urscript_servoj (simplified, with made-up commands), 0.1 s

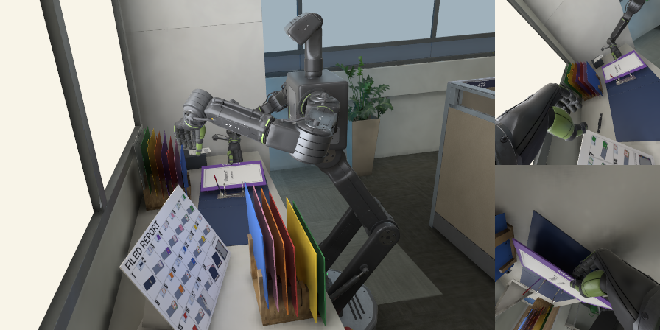R joints 15 68 -43 65 133 -76 58, 353 -381 62, 4 100 -2, 3 -2 -100, 0, tips 15 40 124, 22 52 125, 4 53 125, -13 52 122, -27 49 109. L joints 96 75 -78 100 130 -69 -46, 441 272 392, 9 -23 -97, -34 91 -25, 29, tips 15 -25 124, 21 -69 125, 4 -69 125, -12 -70 122, -27 -72 109. Torso joints 445. Base. Camera 314 1376 775, -2 -92 -38, -100 5 -7
right: servoj([0.2596, 1.1831, -0.7427, 1.1357, 2.3228, -1.3267, 1.0118])
right: rq_move(255)
right: set_thumb([0.015, 0.040, 0.124])
right: set_index([0.022, 0.052, 0.125])
right: set_middle([0.004, 0.053, 0.125])
right: set_ring([-0.013, 0.052, 0.122])
right: set_little([-0.027, 0.049, 0.109])
left: servoj([1.6771, 1.3081, -1.3666, 1.7376, 2.2724, -1.2080, -0.7964])
left: rq_move(177)
left: set_thumb([0.015, -0.025, 0.124])
left: set_index([0.021, -0.069, 0.125])
left: set_middle([0.004, -0.069, 0.125])
left: set_ring([-0.012, -0.070, 0.122])
left: set_little([-0.027, -0.072, 0.109])
set_torso([0.445])
set_base([0.000, 0.000, 0.0000])

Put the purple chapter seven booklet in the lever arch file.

right: servoj([0.2491, 1.2544, -0.7703, 1.2824, 2.2099, -1.1691, 1.1279])
right: set_thumb([0.019, 0.080, 0.101])
right: set_index([0.018, 0.025, 0.110])
right: set_middle([0.005, 0.050, 0.124])
right: set_ring([-0.013, 0.049, 0.121])
right: set_little([-0.026, 0.047, 0.108])
left: rq_move(178)
left: set_index([0.021, -0.068, 0.126])
left: set_little([-0.027, -0.071, 0.109])
